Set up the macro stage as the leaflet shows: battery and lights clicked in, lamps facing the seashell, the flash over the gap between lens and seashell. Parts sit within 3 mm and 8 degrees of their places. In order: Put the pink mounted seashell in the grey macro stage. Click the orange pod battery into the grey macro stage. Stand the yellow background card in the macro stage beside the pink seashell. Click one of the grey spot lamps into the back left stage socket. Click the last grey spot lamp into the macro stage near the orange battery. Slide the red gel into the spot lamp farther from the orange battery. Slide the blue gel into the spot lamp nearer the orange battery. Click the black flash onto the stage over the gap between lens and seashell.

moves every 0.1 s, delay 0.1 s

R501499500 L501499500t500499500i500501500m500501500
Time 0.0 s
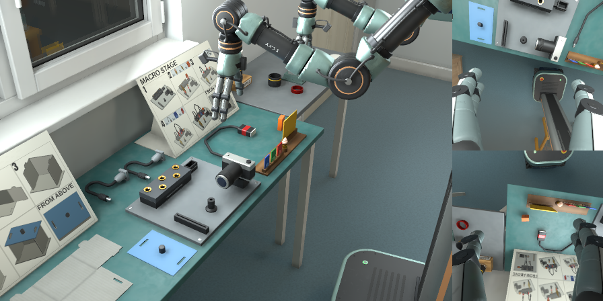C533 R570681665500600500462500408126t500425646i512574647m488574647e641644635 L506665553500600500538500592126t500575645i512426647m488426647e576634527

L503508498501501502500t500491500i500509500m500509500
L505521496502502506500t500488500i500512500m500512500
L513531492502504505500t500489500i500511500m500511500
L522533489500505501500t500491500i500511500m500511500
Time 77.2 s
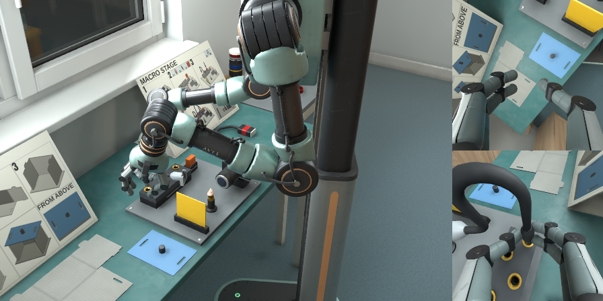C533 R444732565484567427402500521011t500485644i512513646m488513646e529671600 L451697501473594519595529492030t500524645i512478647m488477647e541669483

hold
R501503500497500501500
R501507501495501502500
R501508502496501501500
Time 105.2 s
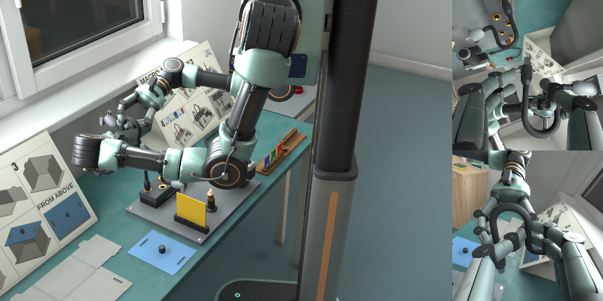C533 R435682556451524416417459537004t500491645i512511646m488511647e543670595 L440694549526546585419462545035t500526645i512475647m488475647e504669491

L504505510500500500500
L503503506
hold
hold
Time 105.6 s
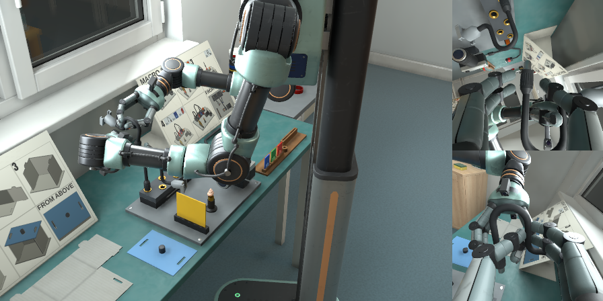C533 R435682556451524416417459537004t500491645i512511646m488511647e543670595 L441697552526546585419462545035t500526645i512475647m488475647e505669494

hold
Lt500495500i500505500m500505500
hold
Lt500495500i500505500m500505500
Lt500495500i500505500m500505500
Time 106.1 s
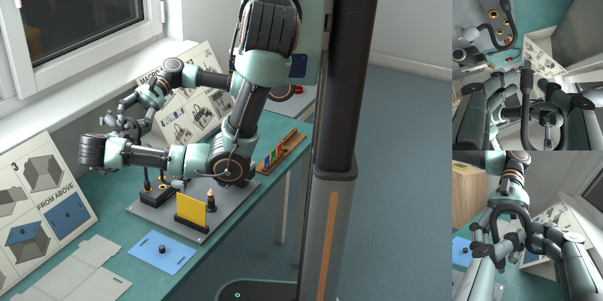C533 R435682556451524416417459537004t500491645i512511646m488511647e543670595 L441696552526546585419462545027t500522645i512478647m488478647e505669494

Lt500495500i500505500m500505500
Lt500495500i500505500m500505500
Lt500495500i500505500m500505500
Lt500495500i500505500m500505500
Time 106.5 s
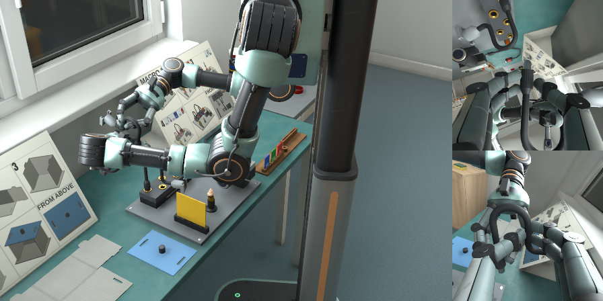C533 R435682556451524416417459537004t500491645i512511646m488511647e543670595 L441696552526546585419462545016t500517645i512483647m488484647e505669494

Lt500501500i500501500m500505500
Lt500495498i500505498m500504498
Lt500485493i500512495m500511495
Lt500475488i500519492m500517492
Lt500474486i500520491m500519491
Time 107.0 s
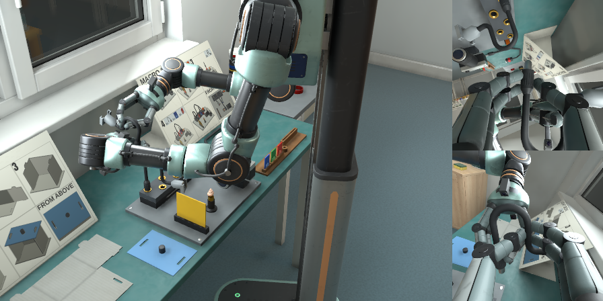C533 R435682556451524416417459537004t500491645i512511646m488511647e543670595 L441697552526546585419462545013t500515645i512486647m488486646e505669494

hold
Li500520491m500519491
Lt500476487
hold
Rt500512494i500490496m500489495
Rt500499500i500499500m500499500
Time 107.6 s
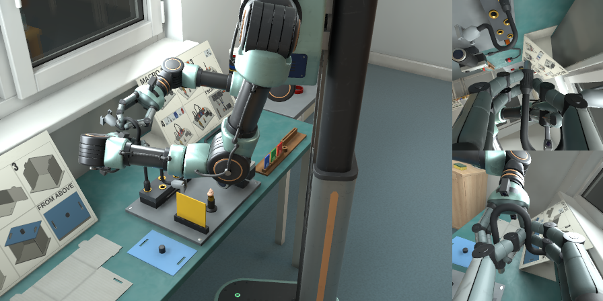C533 R435682556451524416417459537004t500491645i512511646m488511647e543670595 L441697552526547585419462545010t500514645i512486646m488487646e505669494

Rt500499500i500501500m500501500
Rt500498500i500503500m500503500
Rt500497500i500504500m500504500
Rt500491500i500508500m500508500
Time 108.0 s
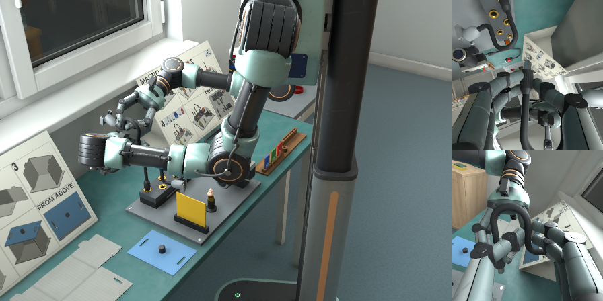C533 R435682556451524416417459537009t500487646i512514646m488513647e543670595 L441696552526547585419462545010t500514645i512486646m488487646e505669494

Rt500489500i500510500m500509500
Ri500507500
hold
hold
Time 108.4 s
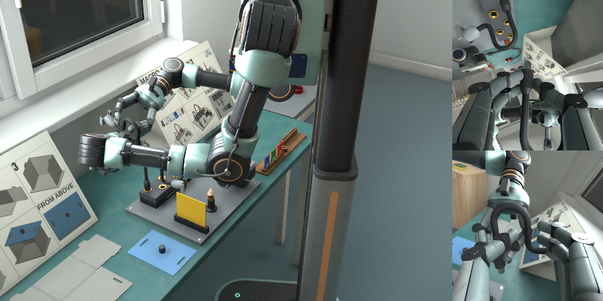C533 R435682556451524416417459537028t500477646i512522646m488522647e543670595 L441696552526546585419462545010t500514645i512486646m488487646e505669494

R504498505
R510495515
R514493522
R514493522
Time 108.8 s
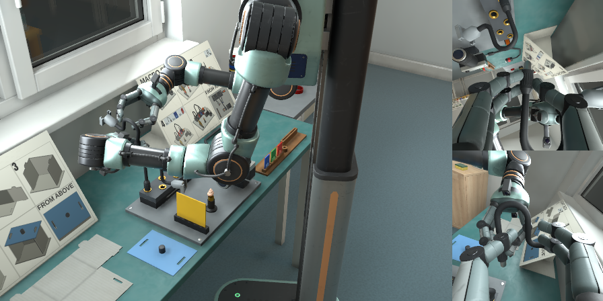C533 R437681560451525416417459537030t500476646i512523646m488523647e545671599 L441697552526546585419462545010t500514645i512486646m488487646e505669494

R510495515
R505497506
hold
R500499499
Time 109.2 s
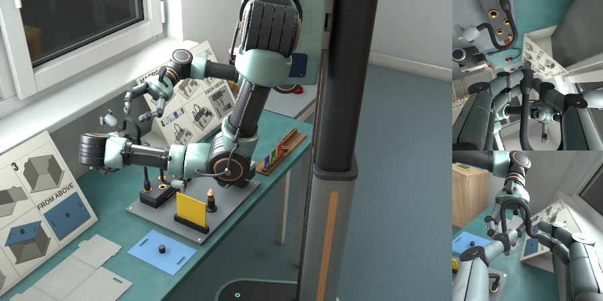C533 R441679565451524416417459537030t500476646i512523646m488523647e549670608 L441696553526547585419462545010t500514645i512486646m488487646e505669494

hold
B499499498
B497495492
B494490483
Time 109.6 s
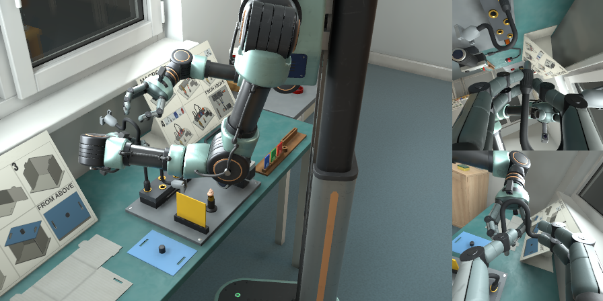C533 R441679566451524417417459537030t500476646i512523646m488523647e549670608 L441697553526546585419462546010t500514645i512486646m488487646e505669494

L502498502500500500500 B491485474
B487480464
B484476457
B481472449
